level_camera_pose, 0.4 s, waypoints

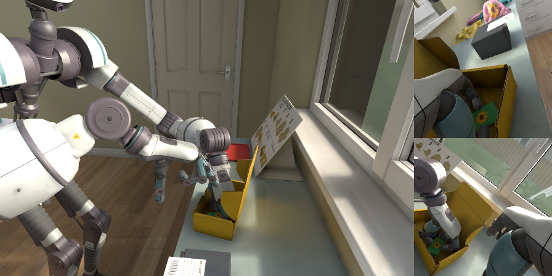R -42 350 508, 20 98 4, 96 -20 18, 85, tips 22 -14 152, 22 129 153, 9 54 93. L 49 543 633, 0 100 -1, -35 0 94, 20, tips 24 -30 134, 26 -84 135, 9 -56 78. Base. Camera 1346, 1 39 92, 100 -1 0
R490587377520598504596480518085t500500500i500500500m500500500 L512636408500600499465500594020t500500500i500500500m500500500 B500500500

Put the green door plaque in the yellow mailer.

Rt500501500 L512636408500600499465500594031t500509502i499491500m500501504
